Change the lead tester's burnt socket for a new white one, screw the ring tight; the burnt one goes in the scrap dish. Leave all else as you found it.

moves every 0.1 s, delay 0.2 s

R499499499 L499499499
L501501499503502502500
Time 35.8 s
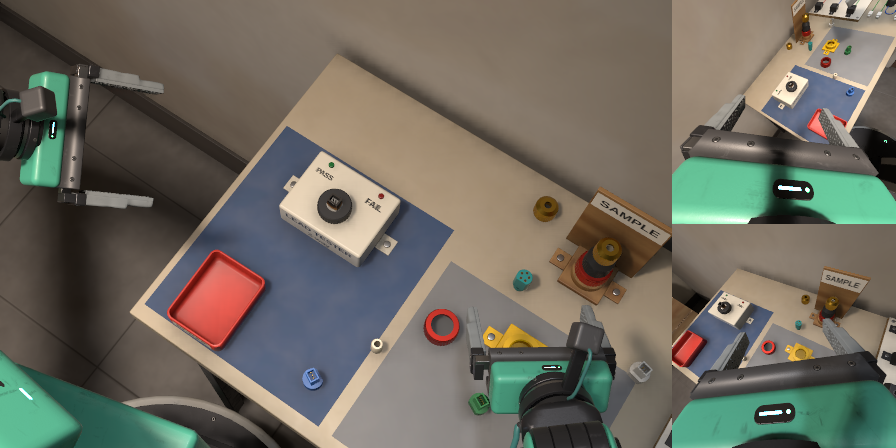C568 R552735320499560580600498502110e562761206 L453717361581557514491535407110e353748392

L505505500507506505493
L512510501514513510500
L519516502521521516495
L525520502526528519500
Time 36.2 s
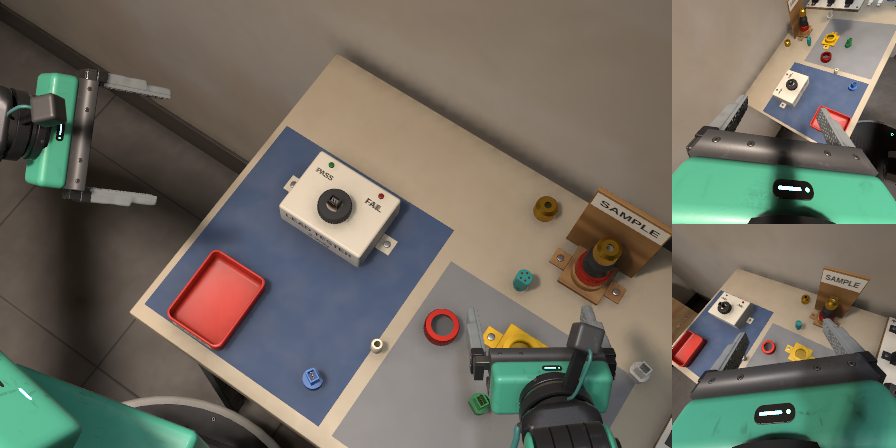C568 R552735320499560580600498502110e562762206 L455720361577562513480544412103e355746393

L527522502528533521494
L528523502527536522500
L527523502524538521495
L528523503522540521500
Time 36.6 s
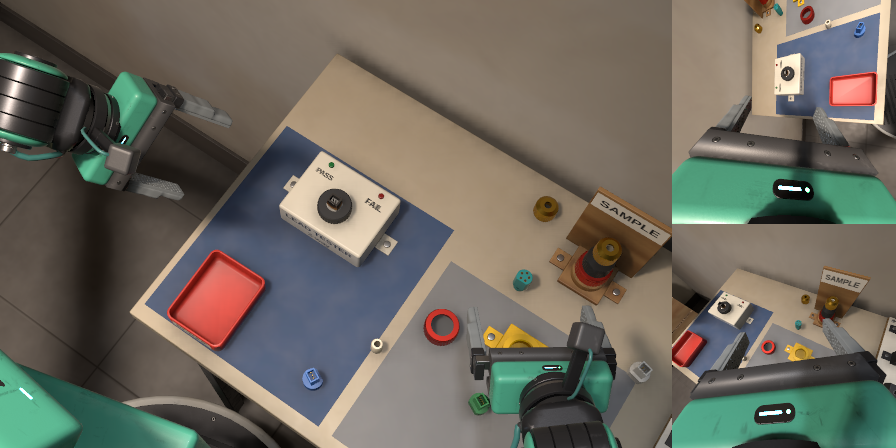C568 R552735320499560580600498502110e562761206 L467729362561579508432557454092e367737396

L527522503520541520494
L527521502518542519500e539485498
L527521502515544519495
L528521503512545519500e537474495
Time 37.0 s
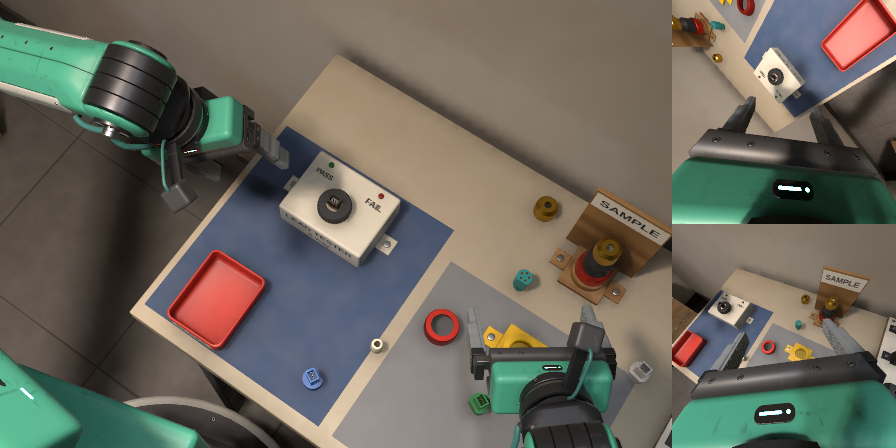C568 R552735320499560580600498502110e562762206 L479740363538592504409537518081e383729397

L527521503510545518495e537470493
L525520503507544517500e540476490
L525521502504543516500e539477487
L521521502502533512500e532485488
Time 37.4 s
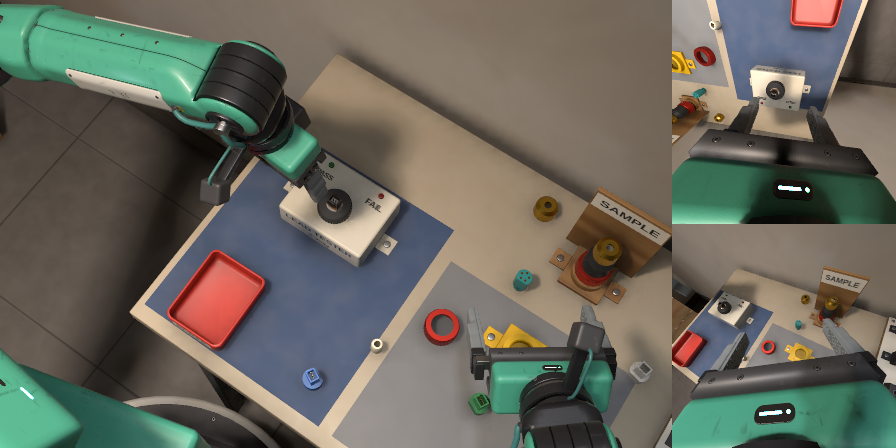C568 R552735320499560580600498502110e562762206 L491749365513599501435508576071e399718393

L515523502501520507500
L508520501500509503500
L504514500
L501507500
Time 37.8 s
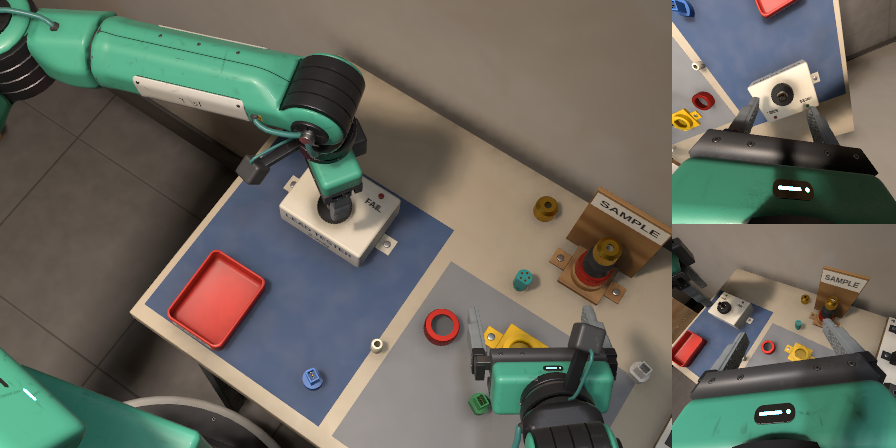C568 R552735320499560580600498502110e562761206 L499759366500600500464500593071e409716390

L500503500
hold
hold
hold
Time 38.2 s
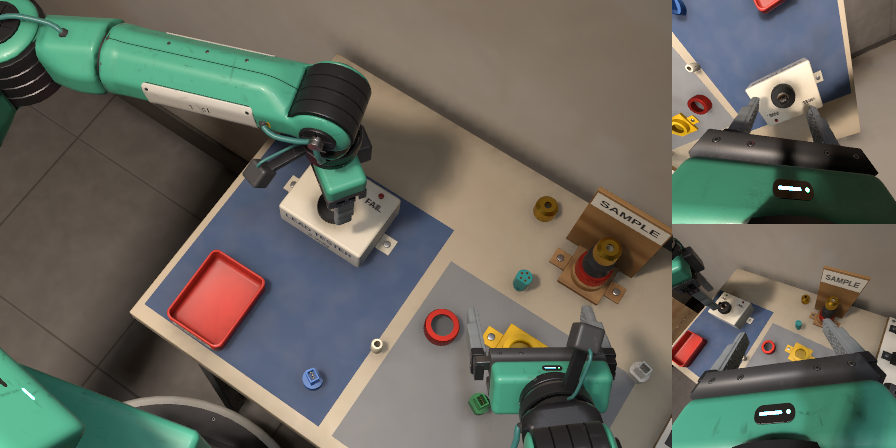C568 R552735320499560580600498502110e562761206 L499761366500600500464500593071e410717389

hold
L499498499
L498498498
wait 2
L499499500500500500497
L499501500
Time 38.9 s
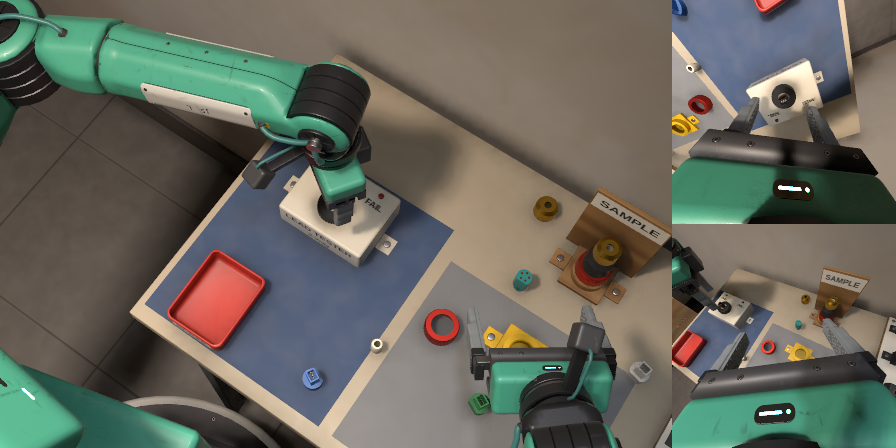C568 R552735320499560580600498502110e562761206 L499761366500600500464500593071e410717390

L499504500500501500497
L499509500
L499514500500500500495
L500518500
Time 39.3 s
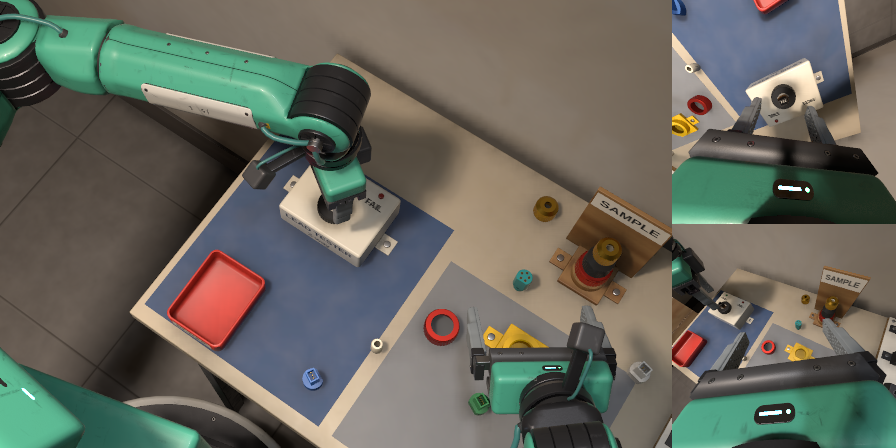C568 R552735320499560580600498502110e562761206 L499762366500600500465500594065e410718390

L500520499500500500496
L500518499
L500515500
L500511500
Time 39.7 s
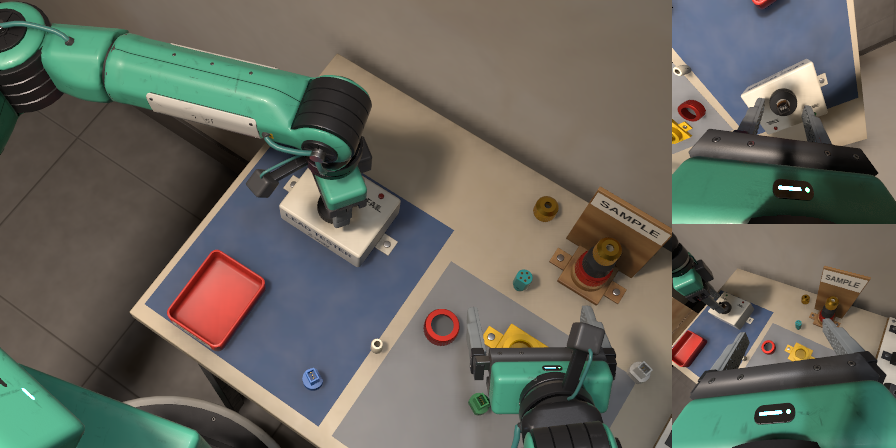C568 R552735320499560580600498502110e562761206 L500770366500600500465500593056e410722389

L499507499
L499503499
L499500500500500500477
L499499500500499500500
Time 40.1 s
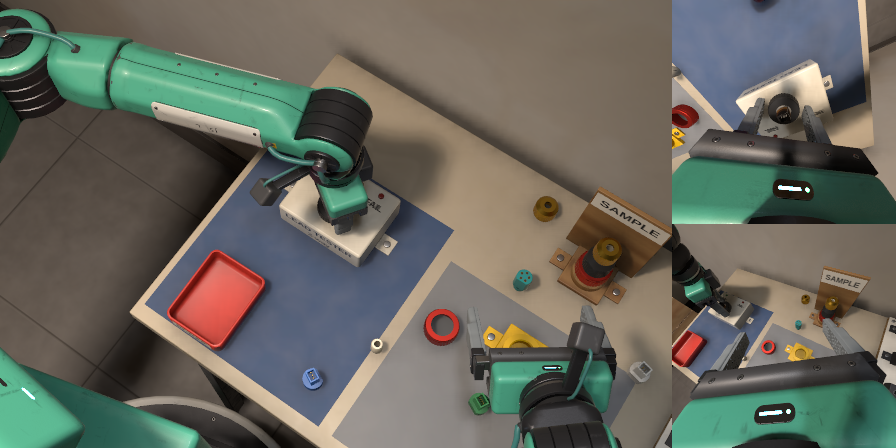C568 R552735320499560580600498502110e562761206 L500775366500600500465500594056e410724389

L499499499500494500500
L499499499500473499500
L499499499501451499500
L499499500501440500500
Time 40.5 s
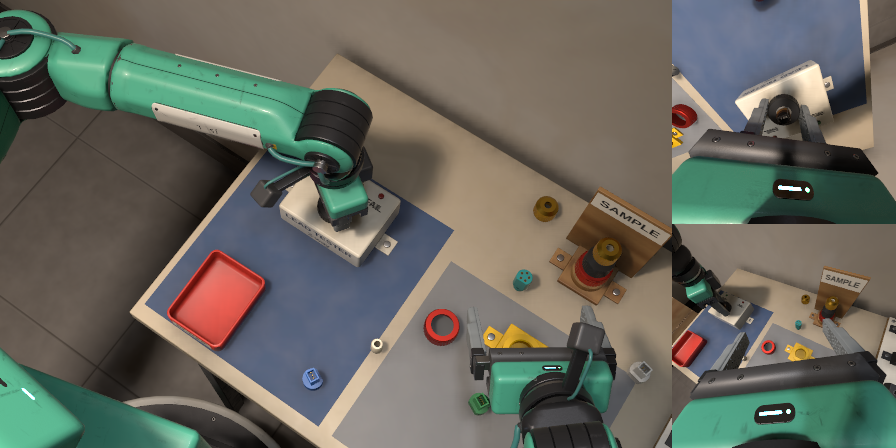C568 R552735320499560580600498502110e562761206 L500775366500600500458500591045e410725389

L499499500500438500500e500508499
L498499500500439500500
L498499500500439500500
L498499500500438500500
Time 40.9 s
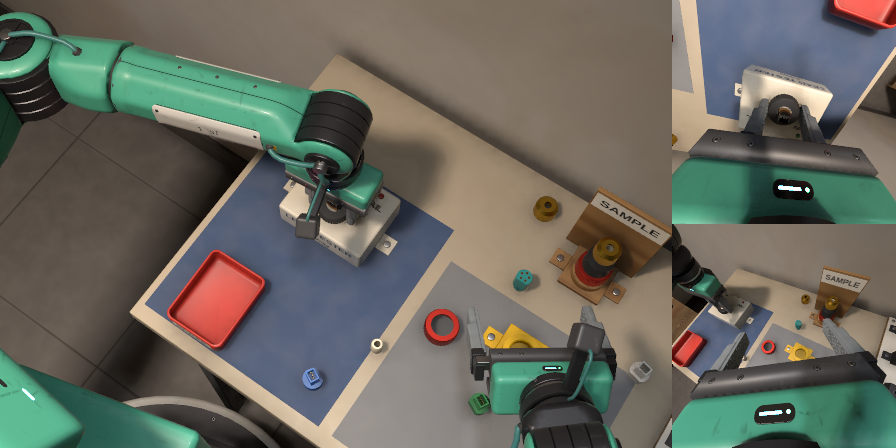C568 R552735320499560580600498502110e562761206 L500775366500600500404500528045e410727389

L498499500500439500500
L497499500501439500500e502509498
L497499500501439500500
L497499500500439500500
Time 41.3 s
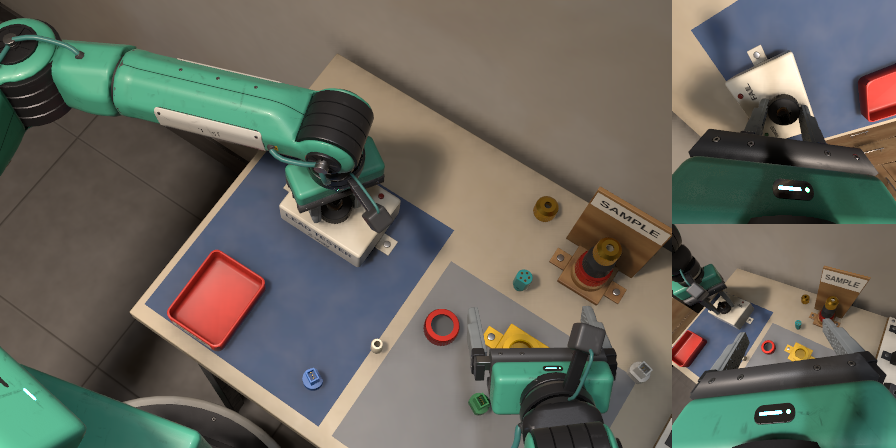C568 R552735320499560580600498502110e562761206 L500775366500600500419500442045e410729389

L497499500501439500500
L497499500501438500500
L496499499501438500500
L496499499501439500500e500494501
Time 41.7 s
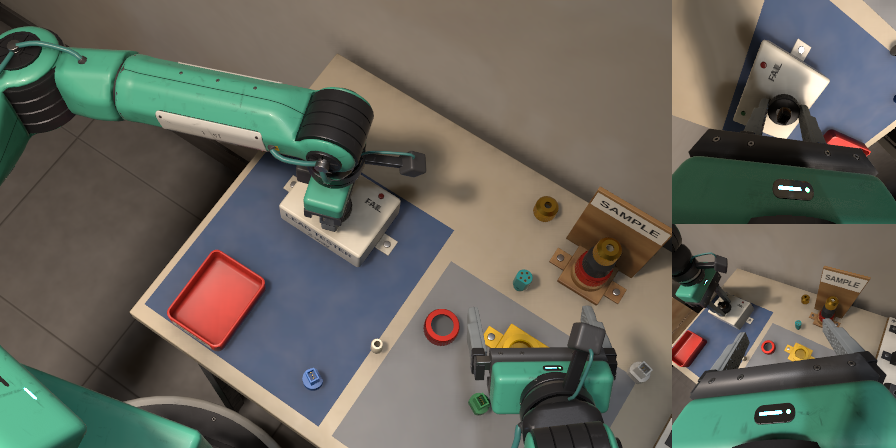C568 R552735320499560580600498502110e562761206 L501775366500600500494500400045e410732388

L496499499500438501500
L496499498500438501500
L497499498500439501500
L497499498500439500500
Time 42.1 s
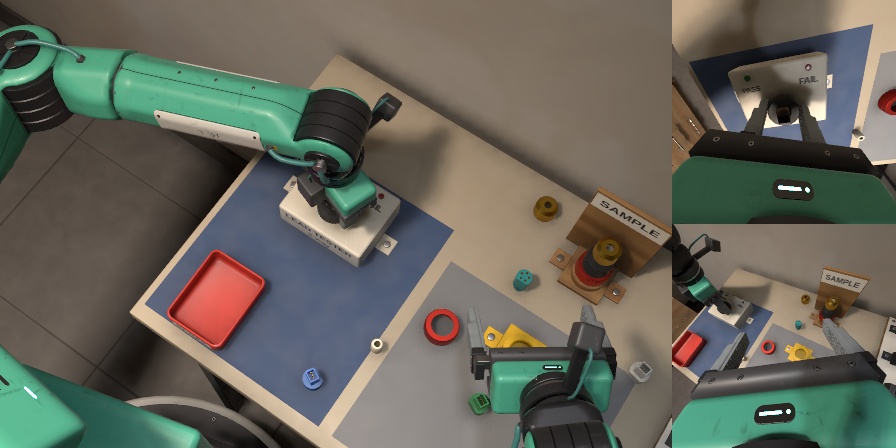C568 R552735320499560580600498502110e562761206 L501775366501600500575499434045e410732388

L497499498500439500500e502495500
L497499498499439500500
L498499498499443500500
L498499498500464500500
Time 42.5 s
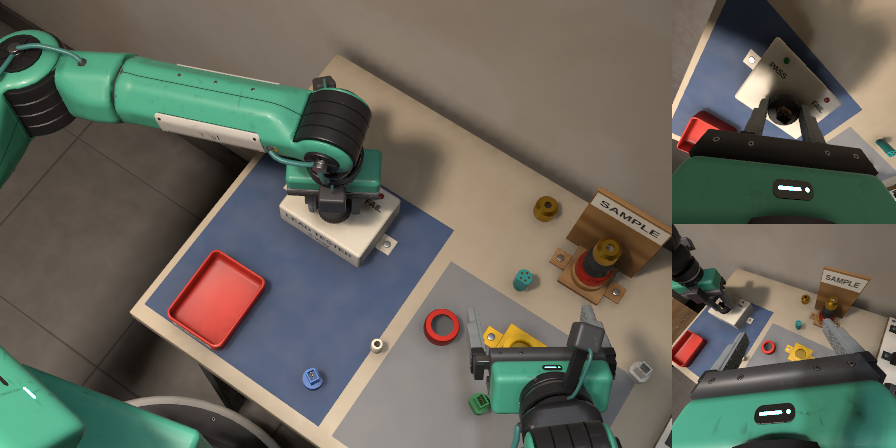C568 R552735320499560580600498502110e562761206 L500775366500600501598499518045e410731388

L498499498500486500500
hold
hold
L499499499500500500500
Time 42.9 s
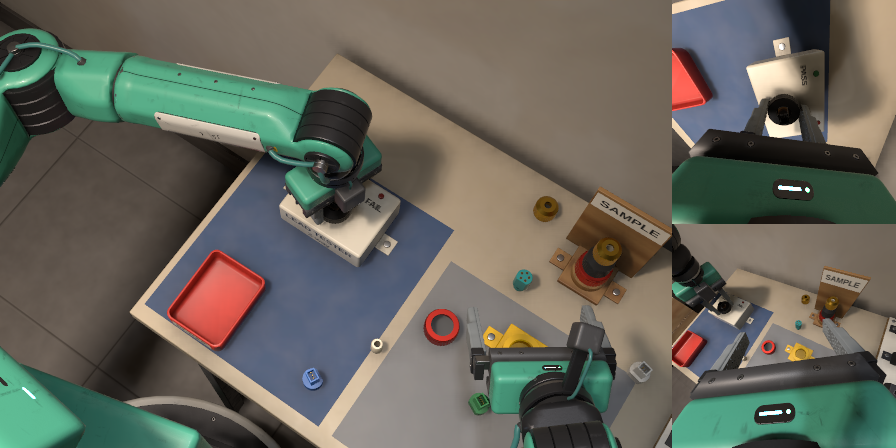C568 R552735320499560580600498502110e562761206 L500775366500600500581500558045e410732388

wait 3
L499499499500502500510
L498499498500507500500
L498499498499527500500
L499499499500549500500
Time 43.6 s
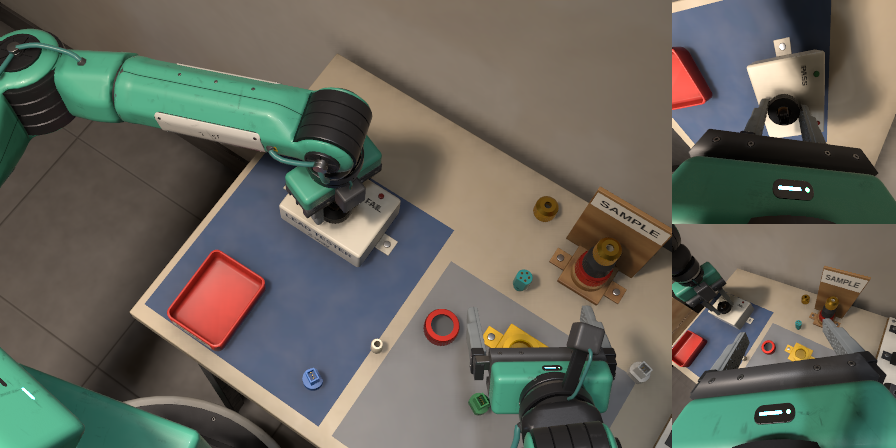C568 R552735320499560580600498502110e562761206 L500775366500600500582500557054e410732388

L499499500500559500500
L499499499500561500500
L499499500500561500500
L499499500500562500500
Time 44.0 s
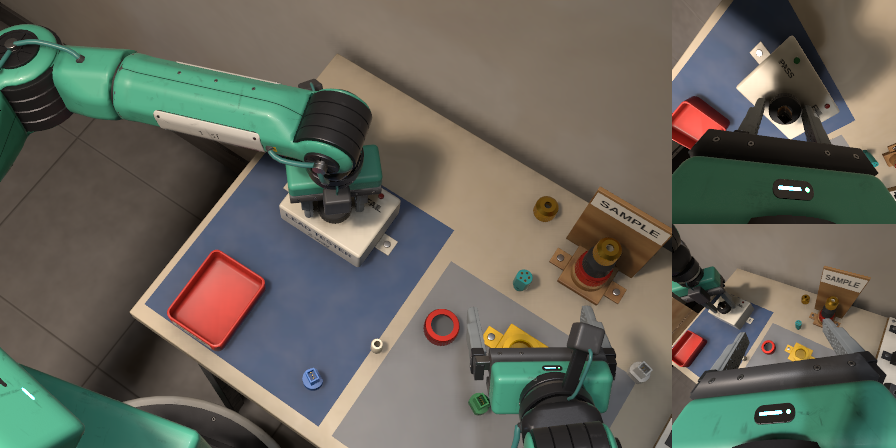C568 R552735320499560580600498502110e562761206 L500775366500600500600500491055e410729389

L499499499500562500500
L499498499500562500500
L498499499500561500500
L498499500500561500500
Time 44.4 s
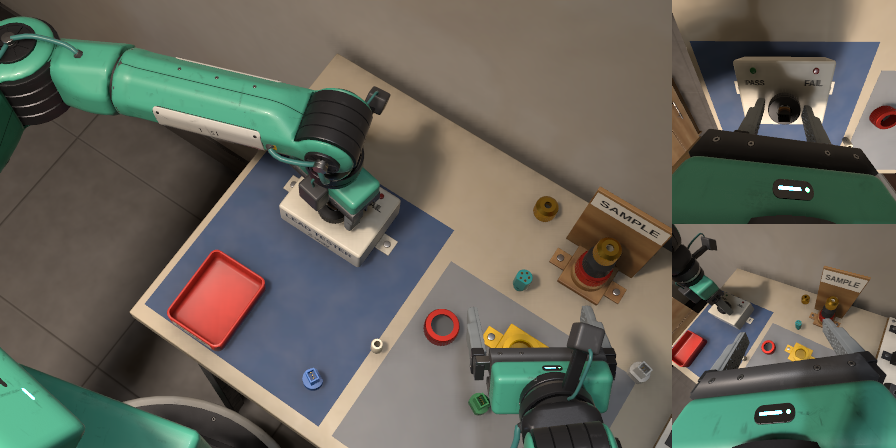C568 R552735320499560580600498502110e562761206 L500775366500600500554500416055e410726389

L499499500500561500500
L499499500500561500500
L499499499500562500500
L499499499500562500500
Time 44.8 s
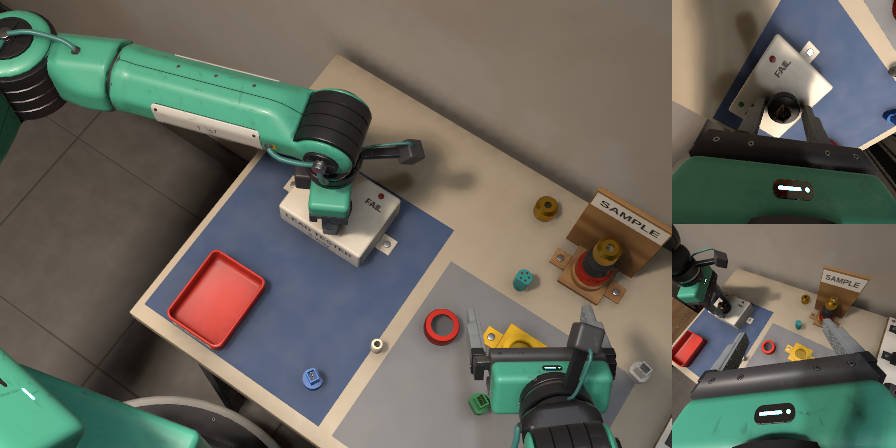C568 R552735320499560580600498502110e562761206 L500775366500600500469500405055e410724389

L499499500500561501500
L499499500500561501500
L499499499499561500500
L499499499499561500500
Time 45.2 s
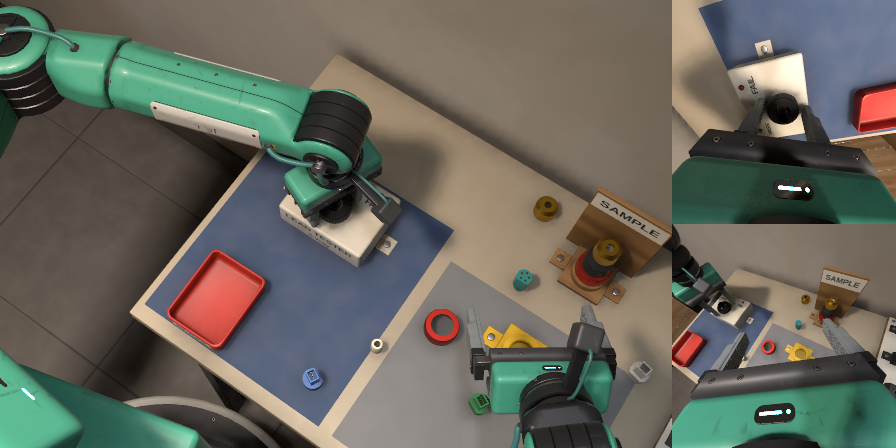C568 R552735320499560580600498502110e562761206 L500775366500600501406500465055e410722389

L498499500500562500500
L499499499500562500500
L499499499500562500500
L499499500500557500478
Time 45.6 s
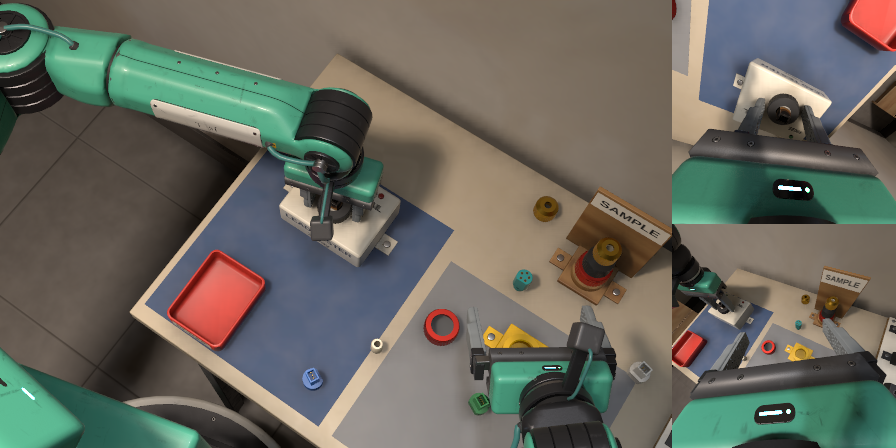C568 R552735320499560580600498502110e562761206 L500775366500600500415500552055e410721389

L498499500500535500500
L498499500500507500500
L499499500500475500500e502505499
L499499500500452500500
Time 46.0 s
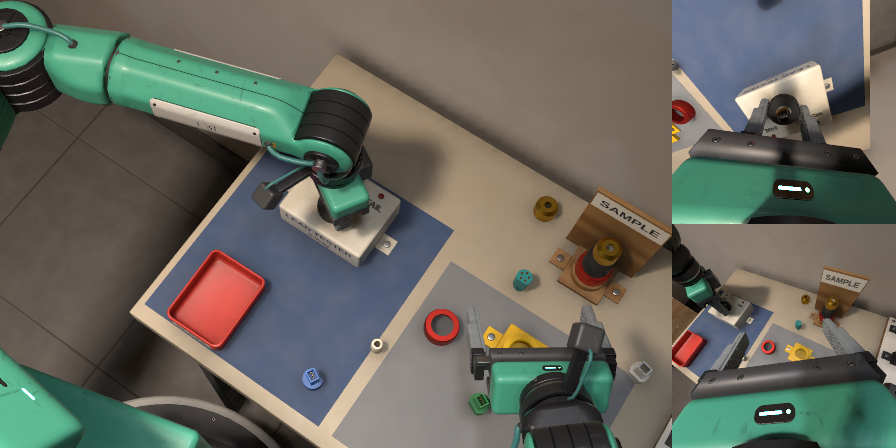C568 R552735320499560580600498502110e562761206 L500775366500600500463500593045e409720390

L499498500500441500500
L498497500500439500500
L498497500501438500500
L498497500501438500500
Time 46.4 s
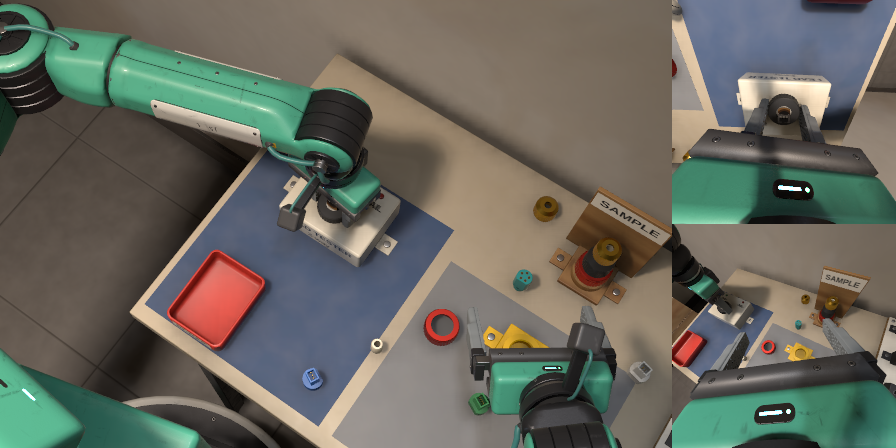C568 R552735320499560580600498502110e562761206 L500775366500600500413500548045e410722389

L498497500500439500500
L498497500500438500500e502504499
L498497500501438500500
L497497500501438500500
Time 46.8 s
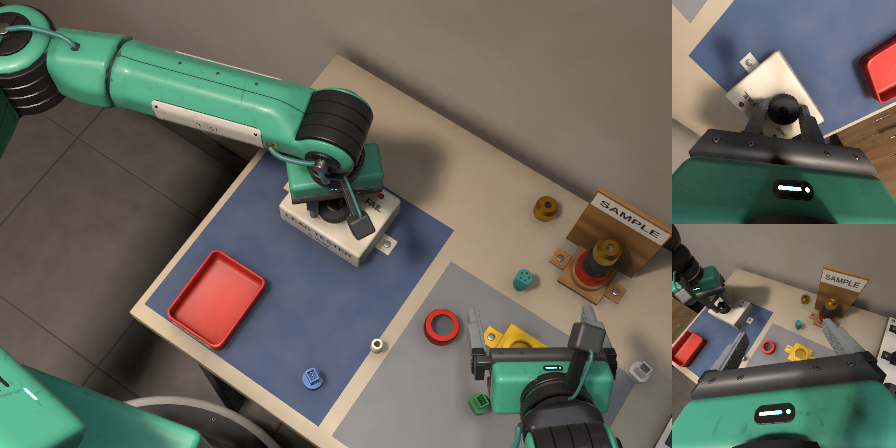C568 R552735320499560580600498502110e562761206 L500775366500600500408500462045e410723389

L497497500500439500500
L497497500501439500500e501506499
L497497500501438500500
L497497500501438500500
